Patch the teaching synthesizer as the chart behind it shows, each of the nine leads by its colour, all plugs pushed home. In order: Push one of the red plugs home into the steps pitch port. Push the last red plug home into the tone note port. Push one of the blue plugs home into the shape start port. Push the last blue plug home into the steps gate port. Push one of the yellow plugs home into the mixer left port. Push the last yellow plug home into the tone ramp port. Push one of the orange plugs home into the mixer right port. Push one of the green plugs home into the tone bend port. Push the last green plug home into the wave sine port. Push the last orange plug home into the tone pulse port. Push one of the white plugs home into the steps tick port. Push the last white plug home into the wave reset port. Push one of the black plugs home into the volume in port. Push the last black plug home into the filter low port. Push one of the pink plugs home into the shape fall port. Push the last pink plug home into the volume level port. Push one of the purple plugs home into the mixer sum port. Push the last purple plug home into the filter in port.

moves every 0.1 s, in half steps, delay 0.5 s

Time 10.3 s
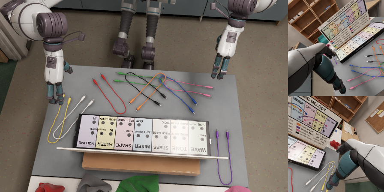C565 R426726368500600500481500402119t521486652i530630654m506630655e358729463 L582725398500600500520501598119t521513652i530370654m506370654e662709503

hold
R500496500 L500498500
R500490500e499486504 L500490500e500490503
R502480501e499472507 L500480503e499478504
R500470503e498462509 L500472503e499464507
R500462503e501460508 L500464503e499454510
R499456502e502454507 L500456500e499444510
R500450500e503446508 L500450500e498438511
R500450500e502446507 L500450500e496438510
R500458500e502454507 L500458500e498450509
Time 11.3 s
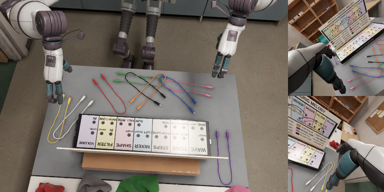C565 R426722368500600500481500402119t521486652i530630654m506630655e358724464 L582721398500600500520500598119t521513652i530370654m506370654e662704503

R500466500e500464506 L500464500499500502500e499460507
R501466498e500464506 L501466498e500462506
R501462498497500500500e502458507 L501462498e499454507
R500460500e501458508 L500462500e498452506
R499462502e500460506 L499462502e499454504
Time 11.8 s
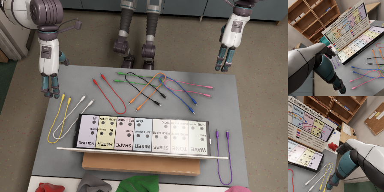C565 R426710368500600500482500402119t521486652i530630654m506630655e358711465 L582708398500600500520500598119t521513652i530370654m506370654e661689506

R499458502e503454505 L500458500e499452504
R500454500e503448505 L500454500e499446507
R500452500e503448505 L500452500e498444509
R502454501e503452505 L500454500498500499500e496448507
R500460500e503458505 L500462500e499456507
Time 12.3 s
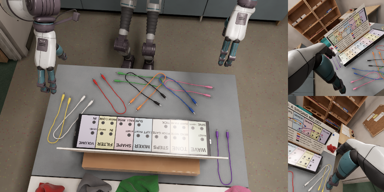C565 R426700368500600499481499402119t521486652i530630654m506630655e359700467 L582699398499600499520501598119t521513652i530370654m506370654e660676508

R500462500e502458507 L499464502e500456506
R500458500e503452508 L500458500e499448507
R502456501e502450510 L500456500499500502500e498446509
R500458503e502452510 L500458503e498448509
R500456503e502450510 L500456503e498448509
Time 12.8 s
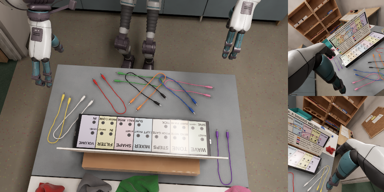C565 R426689368500600499482499402119t521486652i530630654m506630655e359689468 L583688398500600499520501598119t521513652i530370654m506370654e660665509

R500456500e504450511 L500456500e498446509
R500456500e504450511 L500458500e498444509
R500456500e505450512 L500458500e498444509
R499458502e504450514 L502458501e496442510
R499460502497500500500e505452515 L502460501e498442511
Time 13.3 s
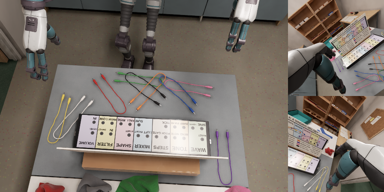C565 R426676368500600499482499402119t521486652i530630654m506630655e360674471 L582675398499600498520502598119t521513652i530370654m506370654e659648512

R499460502e507448517 L502460501e497436513
R500458500e508442518 L500458500e495432512
R500460500500500500500e511444518 L500460500e492432512
R498466499e514448518 L498464499e492434512
R500476497e514452520 L498472499e491434511
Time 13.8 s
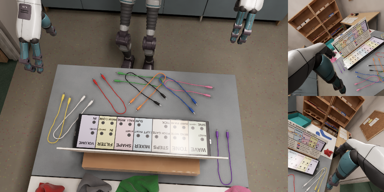C565 R426665369500600498482498402119t521486652i530630654m506630655e362661474 L583664399499600498520502598119t521513652i530370654m506370654e658632514

R500486497501500498500e514460520 L498482496500500500500e492440509
R500500497e512476513 L500494494e493462502
R500510494503500500500 L500506494501500498500e495486496
R500512494
L500500497
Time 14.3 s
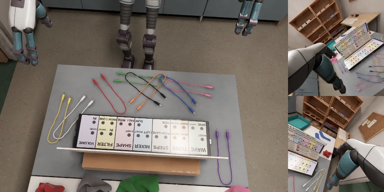C565 R426655368500600498481498402119t521486652i530630654m506630655e365646479 L582654398499600499520501598119t521514652i530370654m506370654e656614517

hold
L500492506499500502500
hold
B505503502
B516510507
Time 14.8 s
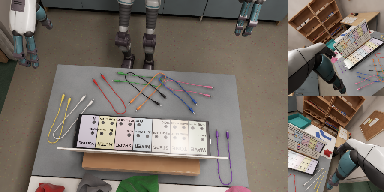C565 R426657367500600501482501402119t521486652i530630654m506630655e367644480 L582655397500600500520500598119t521514652i530370654m506370654e654609516

B529517513
B540524517
B548529520
B553531522
B553532523
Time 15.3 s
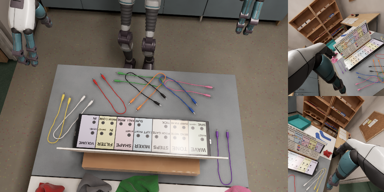C565 R428655366500600499482499402119t521486652i530630654m506630655e368644476 L584653397500600499519501598119t521514652i530370654m506370654e656609515

B550530522
B544526519
B535521515
B524515510
B512507505
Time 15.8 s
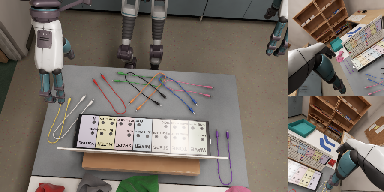C565 R451657335500600500489500401119t521486652i530630654m506630655e381644448 L605655376499600500513500599119t521514652i530370654m506370654e666609503

hold
hold
hold
hold
hold
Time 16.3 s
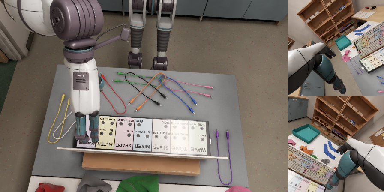C565 R473657310499600501495501400119t521486652i530630654m506630655e398644416 L624656361499600500507500600119t521514652i530370654m506370654e679609490

hold
hold
hold
hold
hold
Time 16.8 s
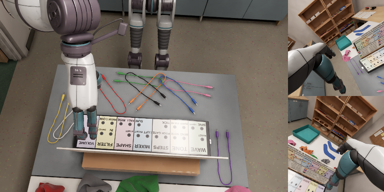C565 R471656313500600500494500400119t521486652i530630654m506630655e398644417 L622654364500600499507501600119t521514652i530370654m506370654e679609490

hold
Ri498500500m500488500
Ri495500500m500458491
Ri493500499m501434464
Ri494500499m503443446
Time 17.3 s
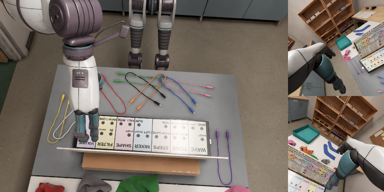C565 R472656313500600500495500400119t521486652i530630654m506630655e398644416 L623654363500600499507501600119t521514652i530370654m506370654e679609490

Rm501471456
Rm501493476
Rm501497491
Rm500499495
hold
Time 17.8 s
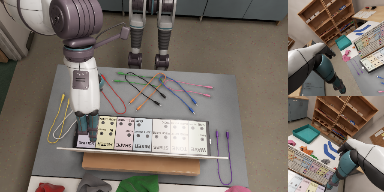C565 R472656312500600500495500400089t521486652i524629653m507562619e398644416 L623654362500600499507501600119t521514652i530370654m506370654e679609490

Li499500500m500504500
Li497500500m500529496
Li494500499m501562475
Li493500499m502562452
Lm502538449
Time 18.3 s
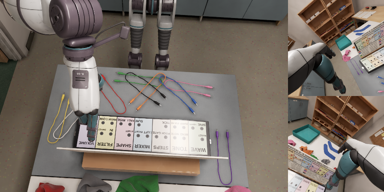C565 R472656312500600500495500400085t521486652i522629653m508554593e398644416 L623654362500600500507500600119t521514652i530370654m506370654e679609490

Lm502514470
Lm501504490
Lm500502494
Lm500501495
Rt500502500i500491502 Lt500498500i500509502
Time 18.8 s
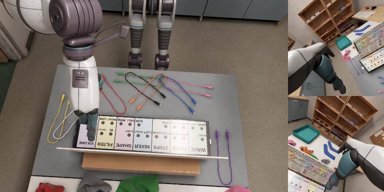C565 R472656312500600500495500400085t521486652i522629653m508554593e398644416 L623654363500600499507501600088t521514652i522371653m508441608e679609490

R500502503t500505501i500488502 L499502502t500495501i500512502
R496506507t500508501i500487501 L497506500t500492501i500513501
R492514515500498500500t500509501i500489500 L493512502500502500500t500491501i500511500
R490520520500496500500t500510500i500490500 L489518504500504500500t500490500i500510500
R486528528500494500500t500510500i500490498 L485524505500504500500t500490500i500510499
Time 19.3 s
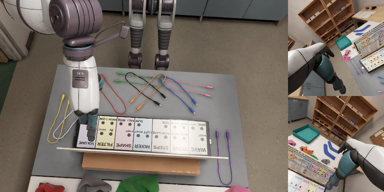C565 R472656312500600500495500400083t522487652i522627653m508554593e398644416 L623654363500600499507501600083t522513652i522373653m508446593e679609490

R484534534500494500500t500510500i500489493 L485530505500506500500t500490500i500510493
R481540539500492500500t499510500i501490487 L481536507500508500500t500490500i501510487
R480544544501492498500t500510496i502491484 L476542509500508500500t500490497i502509484
R477544547501492498500t501511490i503492489 L475546507500508500500t501489490i503509488
R477546547501492498500t502510484i502491494 L474550509500508500500t502489483i502509494
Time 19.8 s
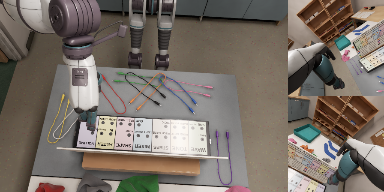C565 R470660317500600500497500400059t522501653i522606654m508554593e393646419 L621658363500600500509501600059t522499653i522393654m508446593e680610490

R477546547500492500500t502509484i501490498 L474550509500508500500t502491484i502509499
R479546545502492501500t501509490i500495500 L474550509500508500500t501492490i501505500
R479546545503492500500t501510496i501495500 L474550509500508500500t500492496i500505500
R479546545501492498500t500509499 L474550509500508500500t500491499
R479546545501492498500 L474550509500508500500
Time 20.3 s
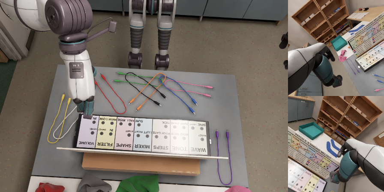C565 R464672328500600499504499400032t523519643i525589636m508554593e381654429 L615669365500600499516501599032t523480643i525411635m508446593e681615488

R477546547501492498500t500502500 L472548507500510500500t500497500i500501500
R479546545500492500500t500501500 L472548507502510501500t500499500
R479546545502494501500t500502500 L474550509502508501500t500498500
R479546545503492500500t500500499i500498499 L474550509500508500500t500499499i500504499m500500499
R479546545501492498500t500503498i500495498m500500497 L475550507500508500500i500501500
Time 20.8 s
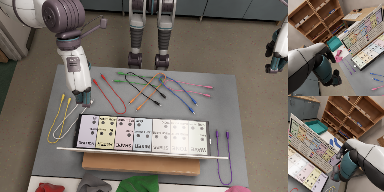C565 R459683339500600499511499401016t524532633i526581635m508554593e373659438 L608681367500600499523501597016t524469633i526418635m508446593e682617486

R477544547500492500500t500500499i499500500m500501500 L472550507500508500500t500499500i500499500
R477546547500492500500t500500501i500502501m500500501 L472548507500508500500i500498500m500500501
R479546545501492498500 L474548509500510500500
R479548545501492498500t500500501 L474550509500510500500
R479546545501492498500 L474552509499508502500
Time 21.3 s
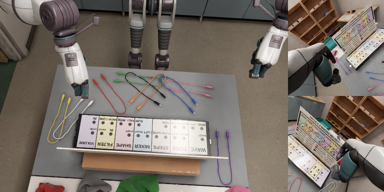C565 R454695351500600500518500402012t524534633i526580634m508554593e364665451 L601695370500600500531500595012t524465633i526420635m509446593e682619482

R477546547502492501500 L474550509500508500500
R479546548502492501500 L474550509500508500500
R479546545501492498500 L472548507500508500500
R479548545501492498500 L474548509500508500500
R479544545500492500500 L475546507500508500500
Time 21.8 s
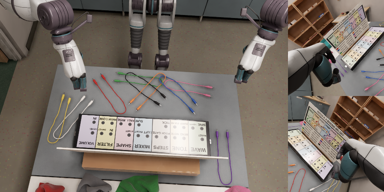C565 R447709365500600499526499403012t524535633i526581635m508554593e355669468 L593709372500600500539500592012t524464633i526419635m509446593e680619474

R480542544500494500500 L479540506499508502500
R483538538501494498500 L482532505499506502500
R486530531501494498500 L488526505500504500500
R489524525 L489522504500504500500
R491516516500498500500 L493514502
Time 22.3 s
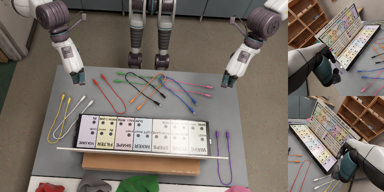C565 R442720376500600500532500405012t524535633i526581635m508554593e351669480 L587721374500600500545500589012t524464633i526419635m509446593e678620468

R495512509 L496508502
L499504502
hold
hold
hold
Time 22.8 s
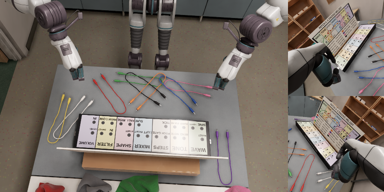C565 R438728385500600500536500407012t524535633i526581635m508554593e348668492 L582728375500600500550500587012t524464633i526419635m509446593e676622462

hold
R502500501501500498500
R506500502501502496500
R511500502504504490500
R519500503506506484500
R524498506507510480500
R532496506510512474500
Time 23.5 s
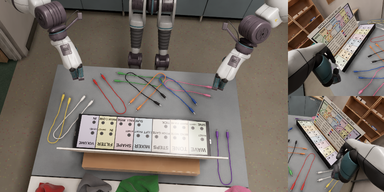C565 R438729385500600500537500407012t524535633i526581635m508554593e348668493 L582729376500600500550500587012t524464633i526419635m509446593e676622461

R537494506511516467500
R542492507515518462500
R544488507517522456500
R547482504521524452500
R545476500524528449500
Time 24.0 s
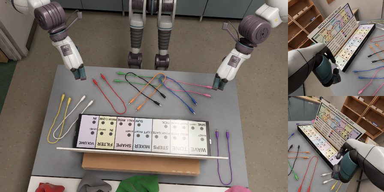C565 R443729387513599505531500405012t524535633i526581635m508554593e348669493 L582729376500600500550500587012t524464633i526419635m509446593e676622461

R544468496526532443500
R542460492529534440500
R536456486533536436500
R527450478538540432500
R516448469541542429500
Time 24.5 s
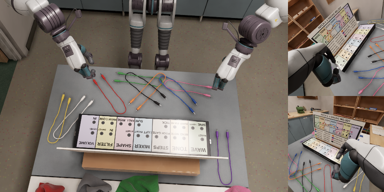C565 R456725389551585514514508401012t524535633i526581635m508554593e348670494 L582729376500600500550500587012t524464633i526419635m509446593e676622461

R505446461543544426500
R490448454546546423500
R475448449549548423500
R463454449550548422500
R451458449552548420500
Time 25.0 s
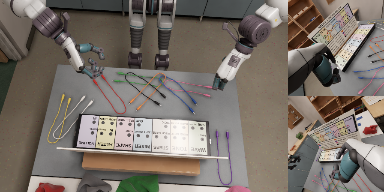C565 R467713385589545511494534406012t524535633i526581635m508554593e348671495 L582729376500600500550500587012t524464633i526419635m509446593e676622461

R442468454553546419500
R435476459552544420500
R428488464552544420500
R424500468553544419500
R422514474554544420500e498490514
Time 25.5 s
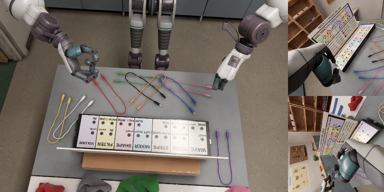C565 R462694370592475470501578438012t524535633i526581635m508554593e348672498 L582729376500600500550500587012t524464633i526419635m509446593e676622461

R421528481553546421500
R421538489552548420500
R423556499552548420500
R428562509552548423500
R436570521549548426500
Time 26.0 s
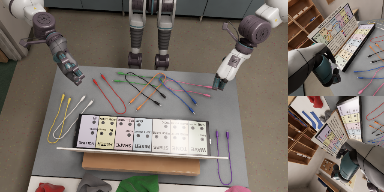C565 R441690357538452421547584472012t524535633i526581635m508554593e347673502 L582729376500600500550500587012t524464633i526419635m509446593e676622461

R445576532549548429500
R454578540548550430500
R465574546547550435500
R474572554546550439500
R484564555543550445500e499502507
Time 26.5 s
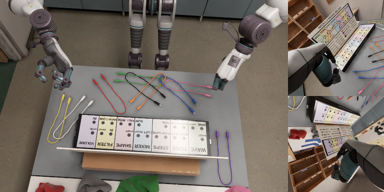C565 R418705356476493403585546475012t524535633i526581635m508554593e347669506 L582729376500600500550500587012t524464633i526419635m509446593e676622461

R496552550538548448500e500510503
R507540541536546449500
R516520527531540453500
R525504514526532459500
R533494505523528462500
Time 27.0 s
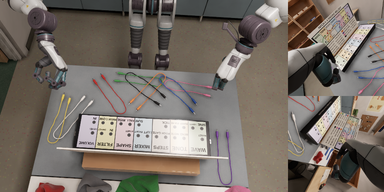C565 R407726367452549428586511450012t524535633i526581635m508554593e346667509 L582729376500600500549500587012t524464633i526419635m509446593e676622461

R535488499520524465500
R535486499518522468500
R537482500517518472500
R536482502517516475500 L500500500
R531482504515514476500
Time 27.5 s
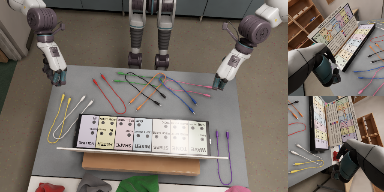C565 R411736379464588469561497421012t524535633i526581635m508554593e347671506 L582729376500600500549500587012t524464633i526419635m509446593e676622461

R527484503513510479500
R524486503510508482500
R521488503510508485500
R516490503508506488500
R511492502505502491500
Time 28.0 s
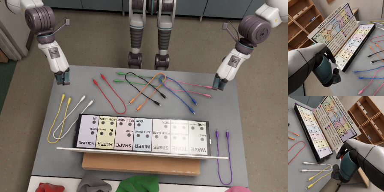C565 R420732380484598488546497411012t524535633i526581635m508554593e348676501 L582729376500600500549500587012t524464633i526419635m509446593e676622461

R507496501504502495500
R503498500
hold
hold
hold
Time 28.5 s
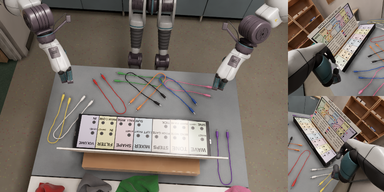C565 R427729381498600499538499408012t524535633i526581635m508554593e349679498 L582729375500600500549500587012t524464633i526419635m509446593e676622461

hold
L501500498
L507498498
L511496499498498499500
L515496498
L521494497498496499500
L525492496498494499500
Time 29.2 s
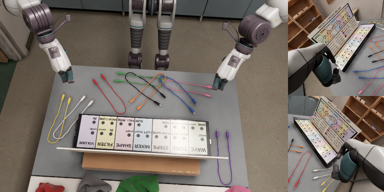C565 R428728381500600500537500407012t524535633i526581635m508554593e349680497 L582729375500600500550500587012t524464633i526419635m509446593e676622461

L530492497498494496500
L532492497498494496500
L537492498497494497500e512506529
L540492497497494497500e513510530
L541490499497494497500e515514534
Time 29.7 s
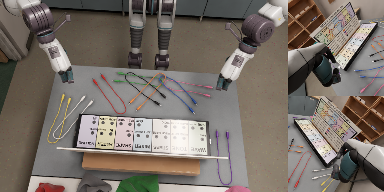C565 R428728381500600500537500407012t524535633i526581635m508554593e349679497 L586728375501600499547501588012t524464633i526419635m509446593e678623464

L541490499498492499500e515516534
L540498503500492497500
L538492499500492497500
L538494502500492497500
L536498505498492499500
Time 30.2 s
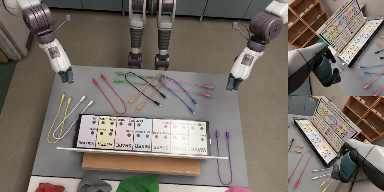C565 R428728381500600500537500407012t524535633i526581635m508554593e349679497 L597725374503600496542502591012t524464633i526419635m509446593e682626474

L533498505498494499500e515540532
L530500505500494500500e515540532
L526504504e513540528
L520506502502496501500e510546519
L514504502e508546518
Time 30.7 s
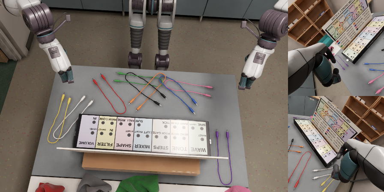C565 R428728381500600500537500407012t524535633i526581635m508554593e349679497 L606724374504600496536502593012t524464633i526419635m509446593e685632481

R500500500 L510506504502498501500e505548515
L506508502502498501500e505550510
L500510500502500501500e507554504
L493510499502502501500e504554501
L489510498503502503500
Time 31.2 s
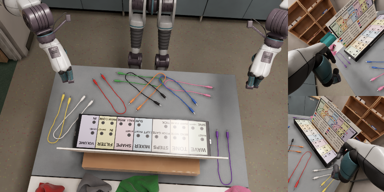C565 R428728382500600500537500407012t524535633i526581635m508554593e349679497 L613725375503600496532503595012t524464633i526419635m509446593e689643489

L484506497503504503500e498552496
L480506496502506501500e497548492
L476506494500506503500e495544485
L473502492500506503500e493544481
L471506493502506501500e493542478
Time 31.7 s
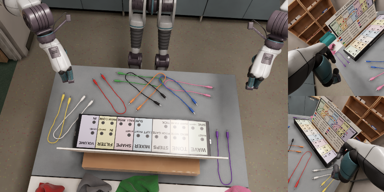C565 R428728382500600501537500407012t524535633i526581635m508554593e349679497 L613727375502600497532502595012t524464633i526419635m509446593e691656491

L471508493502508501500e493536478
L470500492502508501500e493532478
L471498493502508501500e491528476
L471500493500508500500e490526475
L473500495500508500500e490522475
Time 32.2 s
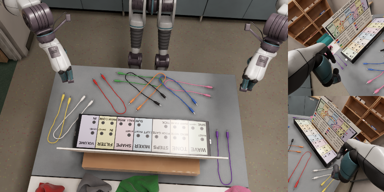C565 R428728382500600501537500407012t524535633i526581635m508554593e349680497 L606728374499600499537501593012t524464633i526419635m509446593e690671487

L474498493500508500500e491518476
L476500494500506500500e490514475
L478496494500506500500e492514479
L480496496500506500500e492512482
L484500497e495510488
